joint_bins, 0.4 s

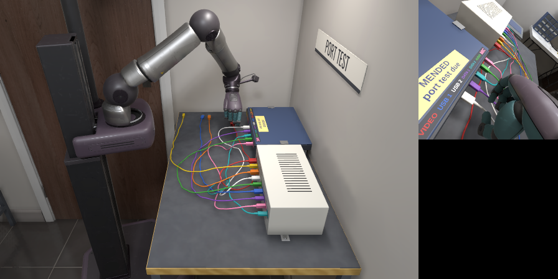R joints 3 56 38 89 121 -84 -17, 512 77 72, 3 -2 -100, -25 -97 1, 8, tips 18 31 106, 18 64 108, 6 43 74, -10 40 66, -21 39 60. Torso joints 696. Base. Camera 104 -1018 710, 21 82 -52, 97 -26 -1

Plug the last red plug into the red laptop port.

122 115 134 169 85 157 101 19 128 128 128 128 127 128 128 128 128 128 128 128 128 128 128 128 128 128 128
